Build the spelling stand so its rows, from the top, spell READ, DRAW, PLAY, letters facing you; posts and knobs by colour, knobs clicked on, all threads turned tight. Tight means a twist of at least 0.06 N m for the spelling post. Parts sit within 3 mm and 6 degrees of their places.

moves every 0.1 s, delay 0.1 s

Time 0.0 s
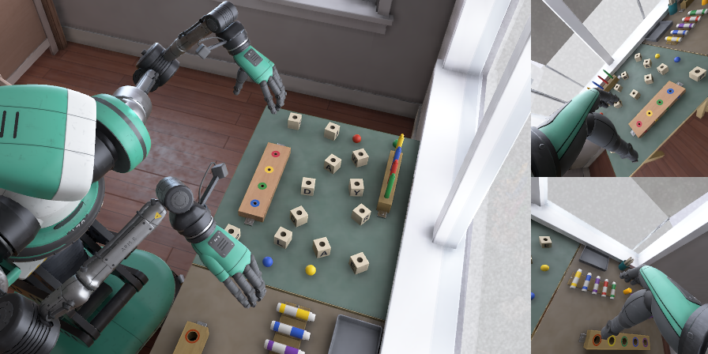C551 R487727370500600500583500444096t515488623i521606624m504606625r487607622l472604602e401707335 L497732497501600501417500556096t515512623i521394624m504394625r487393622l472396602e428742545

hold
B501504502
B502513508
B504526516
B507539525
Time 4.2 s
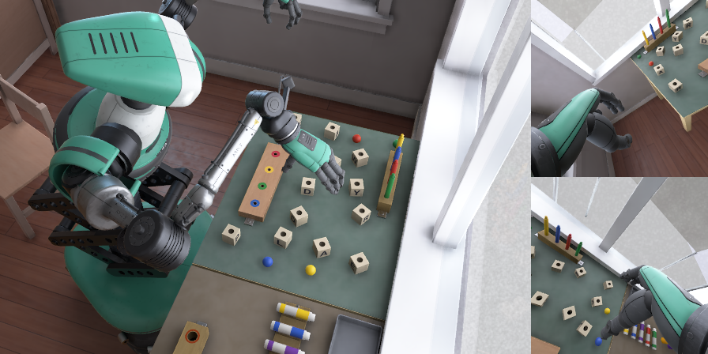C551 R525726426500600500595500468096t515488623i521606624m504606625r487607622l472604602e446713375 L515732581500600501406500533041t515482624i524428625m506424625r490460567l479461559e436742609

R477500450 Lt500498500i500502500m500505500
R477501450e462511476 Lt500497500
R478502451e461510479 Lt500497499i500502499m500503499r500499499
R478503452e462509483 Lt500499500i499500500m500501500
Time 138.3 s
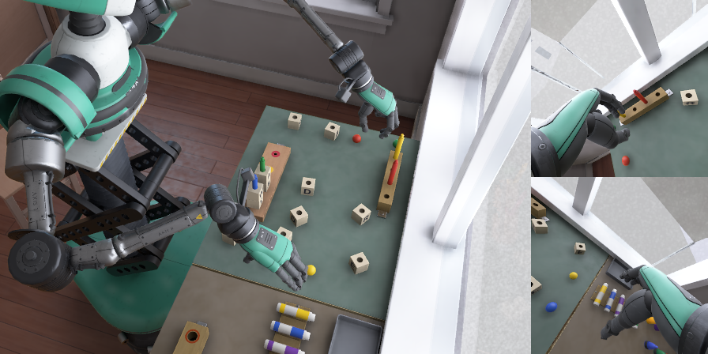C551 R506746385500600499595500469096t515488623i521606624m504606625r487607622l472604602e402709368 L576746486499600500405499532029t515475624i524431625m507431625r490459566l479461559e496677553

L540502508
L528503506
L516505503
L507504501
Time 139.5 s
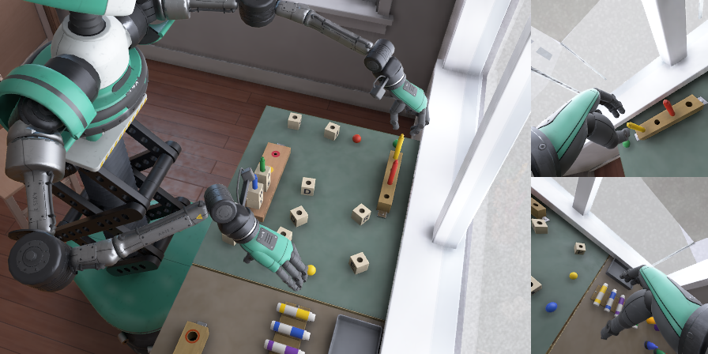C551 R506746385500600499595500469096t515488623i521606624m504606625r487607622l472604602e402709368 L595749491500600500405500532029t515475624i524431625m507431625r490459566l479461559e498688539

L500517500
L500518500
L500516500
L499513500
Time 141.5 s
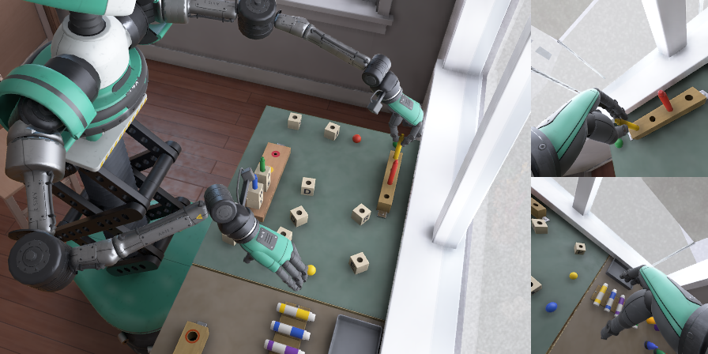C551 R506746385500600499595500469096t515488623i521606624m504606625r487607622l472604602e402709368 L595760491500600500405500532007t515466624i524445626m507444626r490459565l479461558e498695536

L500481500t500495499r500500497l500500498e501485505
L499477500l500499498
L494477500500498500500r500499498
L483481499500497500500
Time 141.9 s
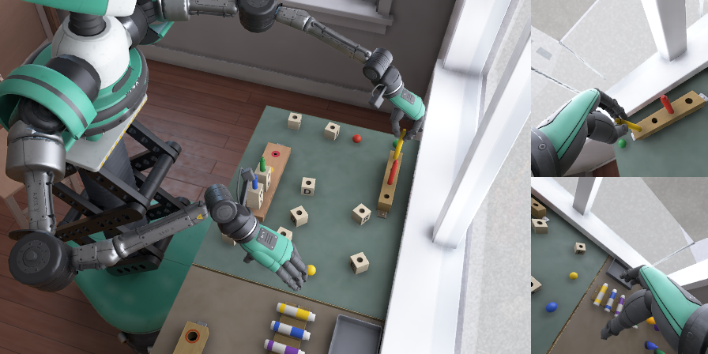C551 R506746385500600499595500469096t515488623i521606624m504606625r487607622l472604602e402709368 L595753490500600500405500531007t515466625i523445625m506445626r490459562l479460556e498688539

L469487498500494500500
L455492499500490500500
L446495498500487501500e492473534
L441496497500484501500e491481530
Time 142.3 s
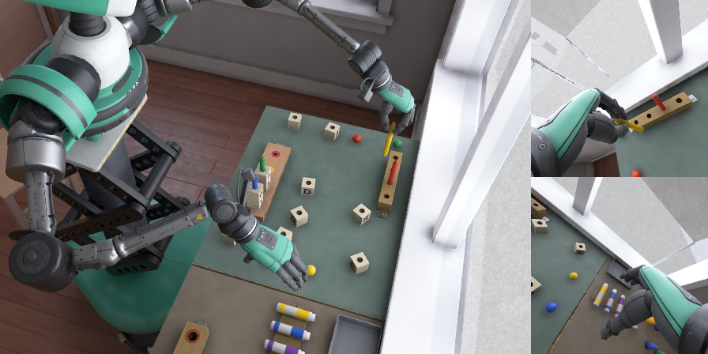C551 R506746385500600499595500469096t515488623i521606624m504606625r487607622l472604602e402709368 L581748490501600499402501521007t515466625i523445625m506445626r490459561l479460555e496676553

L441497496500482501500e492483520
L441498496500481500500
L440500497501480501500
L440500497501479501500e497489498
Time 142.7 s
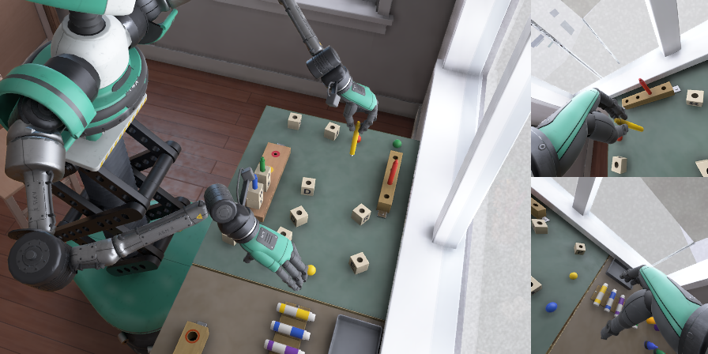C551 R506745385500600499595500469096t515488623i521606624m504606625r487607622l472604602e402709368 L560747489501600499400501500007t515466625i523445625m506445626r490459561l479460555e494671559

L441500497501479501500e499490492
L441501496501480501500e500491490
L440501496501481502500e501493488
L441500496500483502500e501493485
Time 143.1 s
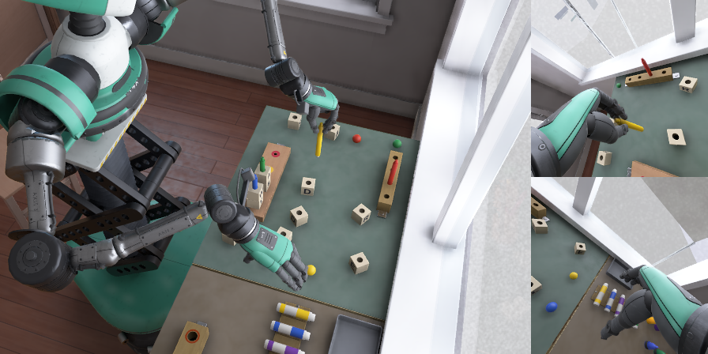C551 R506746386499600499595500469096t515488623i521606624m504606625r487607622l472604602e402709368 L534747488502600499405501469006t515466625i523445625m506445626r490459561l479460555e493666557

L444502497501485501500e503498484
L451503497501489501500e503501483
L462503497501492501500e502499485
L475505498e502502489
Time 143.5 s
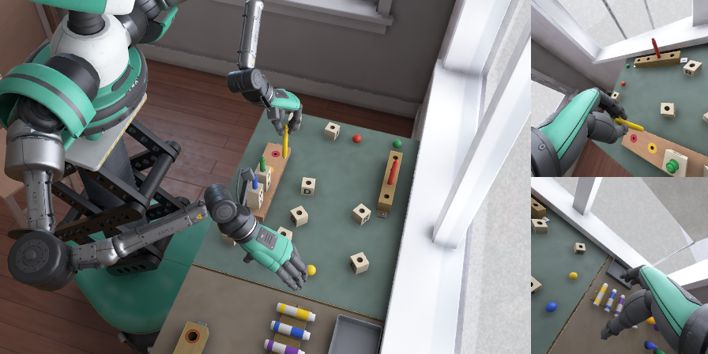C551 R506745385500600499595500469096t515488623i521606624m504606625r487607622l472604602e402710368 L513748487502600499413501452006t515466625i523445625m506445626r490459561l479460555e494665551

L487503498500498501500
L494501499t499495499m500504498
hold
hold
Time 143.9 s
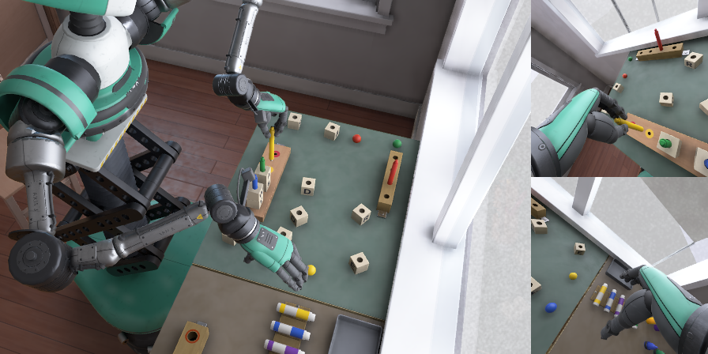C551 R506746385500600499595500469096t515488623i521606624m504606625r487607622l472604602e402709368 L507749486501600499414500449007t515466625i523445625m506445626r490459561l479460555e494666550

hold
hold
hold
L499503498500500501500
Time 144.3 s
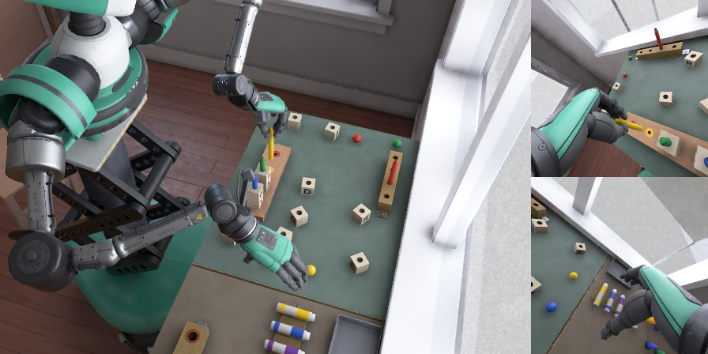C551 R506746385500600499595500469096t515488623i521606624m504606625r487607622l472604602e402709368 L507749486500600499414500449007t515466625i523446625m506445626r490459561l479460555e494666550

L499506495
L499510492501500501500
L499511490501500501500
L499510492i500501499
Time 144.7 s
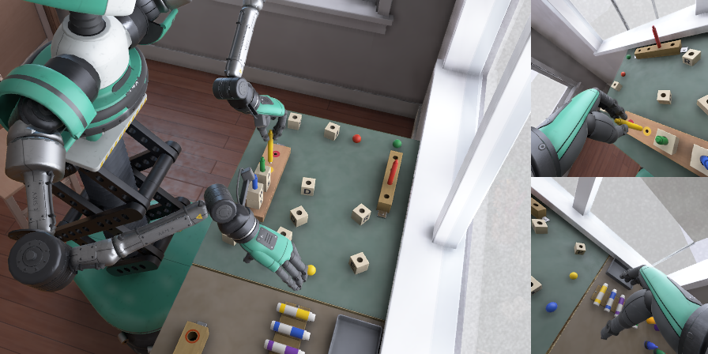C551 R506746385500600499595500469096t515488623i521606624m504606625r487607622l472604602e402709368 L507752484499600500414499449007t515466625i523446625m506445626r490459561l479460555e495668546

L499506496
L499503499
hold
hold
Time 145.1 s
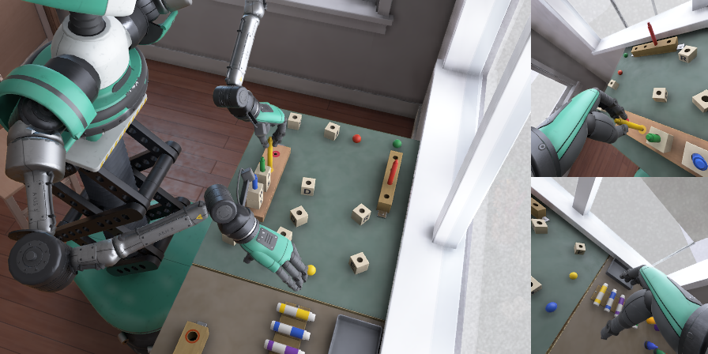C551 R506746385500600499595500469096t515488623i521606624m504606625r487607622l472604602e402709368 L507754482499600501414499449007t515466625i523445625m506445626r490459561l479460555e496669544

hold
L500500501
L499501502
L499502502
L499503502
